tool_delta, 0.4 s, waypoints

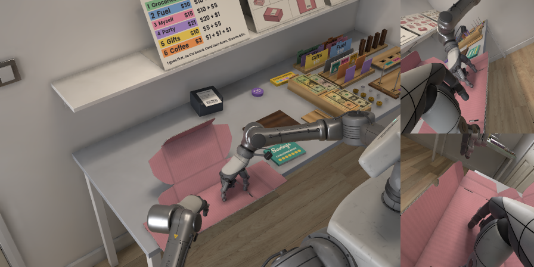R 94 1180 1093, 8 99 -13, -88 1 -48, 51, tips 11 5 134, 16 97 135, 7 47 79, -11 44 70. L -33 1100 900, 13 97 23, -50 26 -83, 30, tips 13 -19 134, 16 -83 135, 7 -47 80, -11 -43 72. Base. Camera 1198, -2 63 77, 100 3 0

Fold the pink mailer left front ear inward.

R500497516500502500498t500501500i501498501m500500499r500500500 L498505498499502504499t500500500i500499500m500501500r500500500 B500500500
